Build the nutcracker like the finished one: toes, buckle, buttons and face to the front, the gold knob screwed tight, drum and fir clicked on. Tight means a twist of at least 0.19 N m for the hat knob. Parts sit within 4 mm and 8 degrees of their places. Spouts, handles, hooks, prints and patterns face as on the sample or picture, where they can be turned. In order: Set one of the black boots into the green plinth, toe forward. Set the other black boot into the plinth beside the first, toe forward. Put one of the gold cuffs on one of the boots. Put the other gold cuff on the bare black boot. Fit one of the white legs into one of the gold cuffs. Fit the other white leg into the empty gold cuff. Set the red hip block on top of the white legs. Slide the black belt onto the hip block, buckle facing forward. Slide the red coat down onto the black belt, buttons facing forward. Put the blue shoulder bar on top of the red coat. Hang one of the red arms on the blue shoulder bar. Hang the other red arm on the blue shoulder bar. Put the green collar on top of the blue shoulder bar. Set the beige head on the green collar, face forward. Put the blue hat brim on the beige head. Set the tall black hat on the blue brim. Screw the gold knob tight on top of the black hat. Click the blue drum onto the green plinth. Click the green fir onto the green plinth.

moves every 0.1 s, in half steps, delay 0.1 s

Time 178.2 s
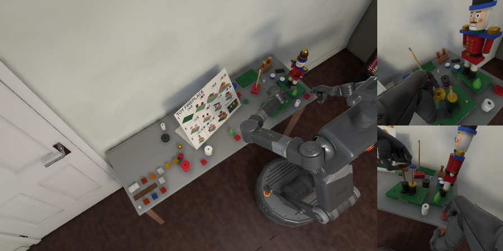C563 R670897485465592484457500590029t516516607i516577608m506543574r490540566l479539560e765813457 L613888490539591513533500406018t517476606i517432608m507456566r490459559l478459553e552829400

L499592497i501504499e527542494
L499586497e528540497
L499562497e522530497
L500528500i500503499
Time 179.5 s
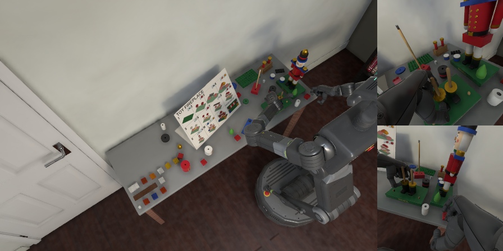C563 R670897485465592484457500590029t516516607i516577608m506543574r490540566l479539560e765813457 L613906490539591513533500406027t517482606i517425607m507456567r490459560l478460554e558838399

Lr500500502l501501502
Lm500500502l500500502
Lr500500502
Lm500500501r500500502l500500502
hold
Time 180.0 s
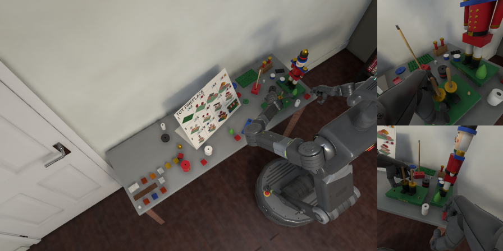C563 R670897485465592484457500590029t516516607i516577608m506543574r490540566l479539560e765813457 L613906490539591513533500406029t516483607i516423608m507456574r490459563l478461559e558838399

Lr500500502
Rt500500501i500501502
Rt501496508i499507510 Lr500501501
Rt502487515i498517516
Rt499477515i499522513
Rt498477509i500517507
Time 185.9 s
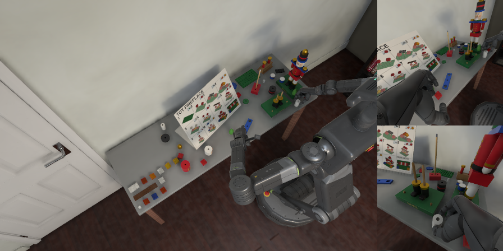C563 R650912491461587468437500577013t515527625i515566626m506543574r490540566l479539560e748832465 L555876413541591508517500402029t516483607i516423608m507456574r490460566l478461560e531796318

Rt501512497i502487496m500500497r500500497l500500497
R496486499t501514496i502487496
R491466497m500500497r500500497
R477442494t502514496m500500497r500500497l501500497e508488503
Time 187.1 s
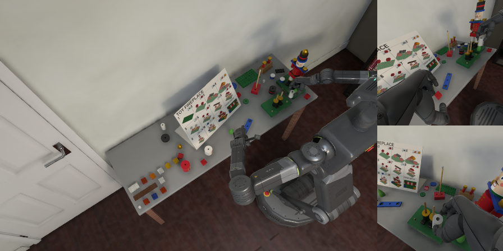C563 R632879491461587469437500578012t515528624i515564626m507544565r490541558l479540552e743830470 L555876413541591508517500402029t516483607i516423608m507456574r490460566l478461560e531796318

R442462521
R459484516
R479494508r499501499l500501499
hold
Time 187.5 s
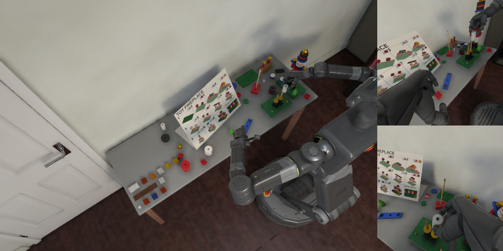C563 R621871495462587468437500577012t515528624i515564626m507545563r490541557l478541551e733832476 L555876413541591508517500402029t516483607i516423608m507456574r490460566l478461560e531796317

R503500499
hold
hold
hold
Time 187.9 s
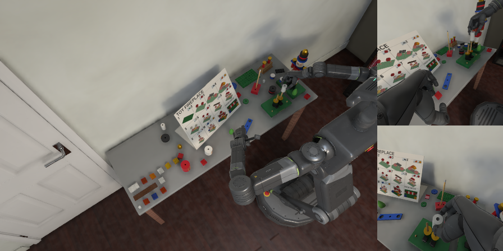C563 R620871495461587468437500577012t515528624i515564626m507545563r490542556l478542551e732832476 L555876413541591508517500402029t516483607i516423608m507456574r490460566l478461560e531796317

hold
hold
R504498501
hold
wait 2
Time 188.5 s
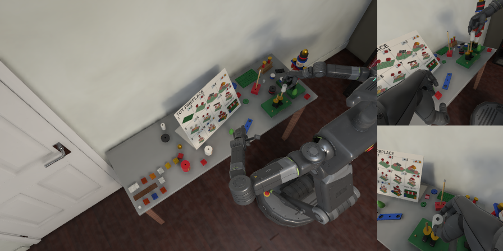C563 R620871495461587468437500577012t515528624i515564626m507545563r490542556l478542551e732832476 L555876413541591508517500402029t516483607i516423608m507456574r490460566l478461560e531796317

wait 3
R501504498503500503500
R501510496
R503514497503500503500
R502512501
R502512501
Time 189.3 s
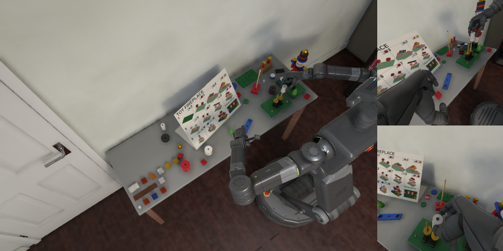C563 R620872495460587470437498577012t515528624i515564626m507545563r490542556l478542551e733833475 L555876413541591508517500402029t516483607i516423608m507456574r490460566l478461560e531796317

R500510500
R502510501
R502508501
R502506501
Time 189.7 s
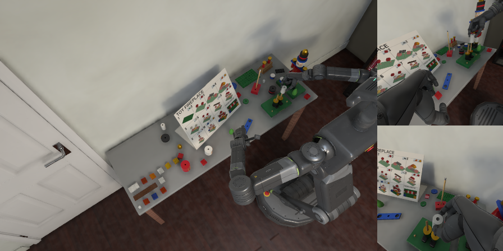C563 R620875495460586470437497577012t515528624i515564626m507545563r490542556l478542551e733834474 L555876413541591508517500402029t516483607i516423608m507456574r490460566l478461560e531796317

hold
hold
hold
R500528500
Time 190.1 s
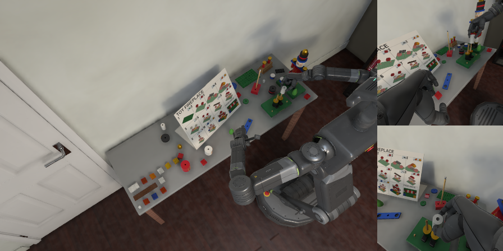C563 R620876495460587470437498577012t515528624i515564626m507545563r490542556l478542551e733834474 L555876413541591508517500402029t516483607i516423608m507456574r490460566l478461560e531796317

R500558500
R501580498
R502576501
R502554501
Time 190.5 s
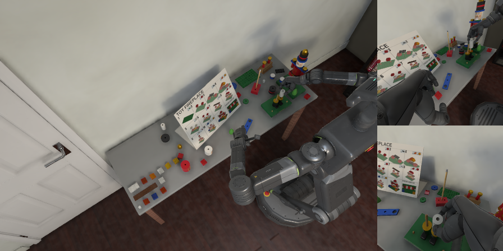C563 R620887495460586470437498577012t515528624i515564626m507545563r490542556l478542551e732837472 L555876413541591508517500402029t516483607i516423608m507456574r490460566l478461560e531796317

R500528500t500510498i502489497r500501500
R500508500t500503499i501496499
Rt500499500i500501500r500499500
Ri500501500r500499500
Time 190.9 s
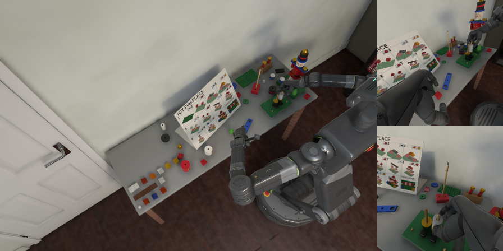C563 R620892495460586470437497577013t515527624i515565626m507545563r490543556l478542551e731840470 L555876413541591508517500402029t516483607i516423608m507456574r490460566l478461560e531796317

Rt501498500i500502500
Rt500498500i500502500
Rt500494500i500507500m500500502r500500501l500499501
Rt500493500i500508499m500499505r500498503
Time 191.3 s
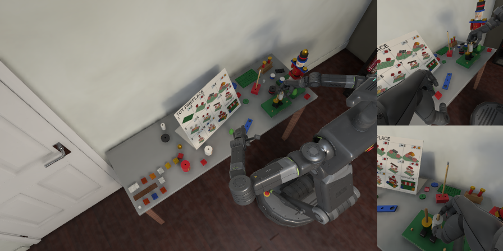C563 R620892495460587470437497577017t515525624i515567626m507545563r490542556l478542551e731840470 L555876413541591508517500402029t516483607i516423608m507456574r490460566l478461560e531796317

Rt500496500m500500506r500499506l501498505
Ri500502500m500500506l501499504
Rm500500506r500500503l501499506
Rr500500502l500499504
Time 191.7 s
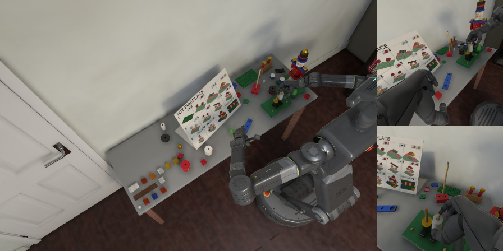C563 R620892495460587470437497577025t515520624i515575625m507544570r490540562l479540555e731840470 L555876413541591508517500402029t516483607i516423608m507456574r490460566l478461560e531796317

Rm500499503r500500502l500499504
Rr500500502l500500502
Rr500500502
Rr500500502
R509482503
R523456508500496500500
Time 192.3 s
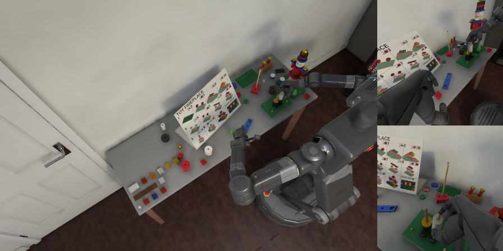C563 R620892495460587470437497577024t515520624i515574626m507543574r490540565l478539559e731840470 L555876413541591508517500402029t516483607i516423608m507456574r490460566l478461560e531796317

R540430501500488500500
R551420481501476498500
R559424463501466498500
R560436452498458499500
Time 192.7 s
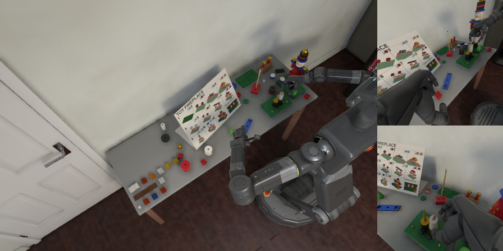C563 R626882494462587468431497573024t515520624i515574626m507543574r490540566l478539559e737832473 L555876413541591508517500402029t516483607i516423608m507456574r490460566l478461560e531796317

R566450448498456499500
R574460449498456499500
R585474448498456499500
R594488445496458499500
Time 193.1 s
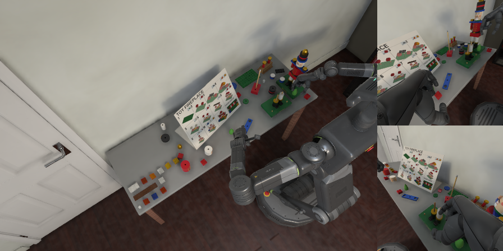C563 R640871485474587459414498551024t515520624i515574626m507543574r490540566l478539559e748819472 L555876413541591508517500402029t516483607i516423608m507456574r490460566l478461560e531796317

R599508442498460499500
R599530444498466499500
R589542454498472499500
R574544468498480499500
